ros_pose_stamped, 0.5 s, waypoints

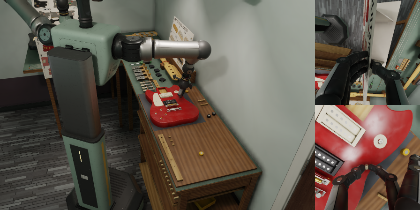R 492 -404 74, 14 15 -98, 97 -23 10, 5, tips 0 -14 145, 23 98 134, 0 8 146, -23 98 133. L 434 413 401, 5 5 -100, 72 69 8, 0, tips 0 9 144, 23 -6 146, 0 -6 146, -23 -6 146. Base. Camera -1059 -747 1122, 77 26 -59, 33 -94 2
right_pose: {position: {x: 0.4917, y: -0.4040, z: 0.0740}, orientation: {x: -0.777, y: -0.622, z: -0.100, w: 0.017}}
right_gripper: {position: 0.0047}
right_thumb: {thumb_x: 0.0000, thumb_y: -0.0140, thumb_z: 0.1445}
right_index: {index_x: 0.0230, index_y: 0.0975, index_z: 0.1336}
right_middle: {middle_x: 0.0000, middle_y: 0.0084, middle_z: 0.1463}
right_ring: {ring_x: -0.0230, ring_y: 0.0979, ring_z: 0.1330}
left_pose: {position: {x: 0.4340, y: 0.4131, z: 0.4011}, orientation: {x: 0.389, y: 0.920, z: 0.034, w: 0.015}}
left_gripper: {position: 0.0000}
left_thumb: {thumb_x: 0.0000, thumb_y: 0.0090, thumb_z: 0.1438}
left_index: {index_x: 0.0230, index_y: -0.0064, index_z: 0.1457}
left_middle: {middle_x: 0.0000, middle_y: -0.0061, middle_z: 0.1456}
left_ring: {ring_x: -0.0230, ring_y: -0.0060, ring_z: 0.1456}
base: {forward: 0.0000, left: 0.0000, turn_left: 0.000}

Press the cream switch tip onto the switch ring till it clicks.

right_pose: {position: {x: 0.5147, y: -0.3885, z: 0.0997}, orientation: {x: -0.756, y: -0.646, z: -0.100, w: 0.020}}
right_gripper: {position: 0.0000}
right_thumb: {thumb_x: 0.0000, thumb_y: -0.0069, thumb_z: 0.1420}
right_index: {index_x: 0.0230, index_y: 0.0902, index_z: 0.1396}
right_middle: {middle_x: 0.0000, middle_y: -0.0019, middle_z: 0.1418}
right_ring: {ring_x: -0.0230, ring_y: 0.0888, ring_z: 0.1399}
left_pose: {position: {x: 0.4332, y: 0.4125, z: 0.4025}, orientation: {x: 0.389, y: 0.920, z: 0.035, w: 0.016}}
left_thumb: {thumb_x: 0.0000, thumb_y: -0.0127, thumb_z: 0.1309}
left_index: {index_x: 0.0230, index_y: 0.0068, index_z: 0.1395}
left_middle: {middle_x: 0.0000, middle_y: 0.0088, middle_z: 0.1376}
left_ring: {ring_x: -0.0230, ring_y: 0.0071, ring_z: 0.1394}
base: {forward: -0.0001, left: 0.0000, turn_left: 0.000}
